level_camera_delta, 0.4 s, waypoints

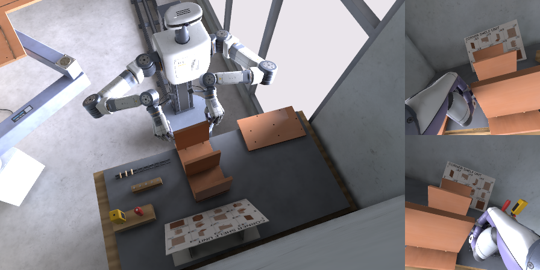R -144 1215 564, 37 91 -17, 12 -22 -97, 0, tips 21 44 80, 17 50 125, 6 44 75, -10 40 66, -23 38 59. L 37 1216 632, -16 92 -37, -55 23 81, 0, tips 21 -44 80, 17 -47 124, 6 -44 74, -10 -40 66, -22 -39 60. Base. Camera 1412, 0 90 43, 100 0 0

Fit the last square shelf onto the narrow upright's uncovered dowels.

R509501505500498499500t500500500i501488495m500500500r500500501l500500500 L491500501499502501500t500500500i501508497m500500500r500500501l500500500
